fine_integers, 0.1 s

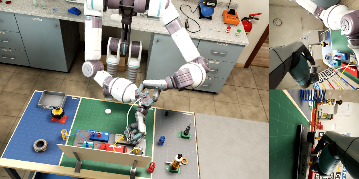R 766 121 60, 56 -67 -48, 81 57 14, 0, tips 22 44 133, 27 70 136, 9 56 79. L 711 156 342, 68 -46 -57, 57 82 0, 0, tips 25 -42 133, 27 -69 136, 9 -56 80. Base. Camera 1475 116 1293, -67 0 -74, -10 99 10
76601,12131,5982,10417,18248,-4318,0,2225,4395,13270,2705,6980,13625,876,5612,7867,71052,15609,34161,6535,21021,-3395,34,2495,-4186,13291,2740,-6943,13623,850,-5578,7980,0,0,0

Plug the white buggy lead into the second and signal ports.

76675,12167,5064,10391,18262,-4353,0,2777,6716,11977,3234,4626,11967,878,5615,7856,71167,15648,34144,6533,21023,-3400,0,2570,-4620,13187,2812,-6527,13413,850,-5594,7953,-2,7,3
